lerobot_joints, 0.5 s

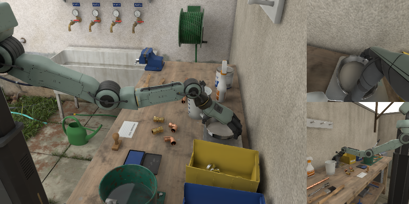R joints 76 56 43 -6 -59 37, 305 -822 55, 28 -8 -96, -26 -96 0, 115, tips 20 -26 140, 28 136 143, 5 130 148, -16 127 145. Torso joints 612. Camera -649 -730 749, 83 20 -52, 21 -98 -3
{"j1.pos": 75.6, "j2.pos": 56.3, "j3.pos": 42.6, "j4.pos": -6.5, "j5.pos": -59.1, "j6.pos": 36.6, "grip.pos": 100, "thumb_x.pos": 20.4, "thumb_y.pos": -26.1, "thumb_z.pos": 140.4, "index_x.pos": 28.3, "index_y.pos": 135.9, "index_z.pos": 143.2, "middle_x.pos": 5.3, "middle_y.pos": 129.9, "middle_z.pos": 147.9, "ring_x.pos": -15.7, "ring_y.pos": 127.2, "ring_z.pos": 145.2, "t1.pos": 612.3}

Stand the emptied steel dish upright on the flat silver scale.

{"j1.pos": 75.6, "j2.pos": 56.1, "j3.pos": 42.3, "j4.pos": -6.6, "j5.pos": -58.6, "j6.pos": 36.7, "grip.pos": 100, "thumb_x.pos": 15.1, "thumb_y.pos": -14.2, "thumb_z.pos": 143.4, "index_x.pos": 26.4, "index_y.pos": 118.2, "index_z.pos": 149.1, "middle_x.pos": 7.1, "middle_y.pos": 117.9, "middle_z.pos": 149.5, "ring_x.pos": -14.7, "ring_y.pos": 121.0, "ring_z.pos": 147.0, "t1.pos": 612.4}
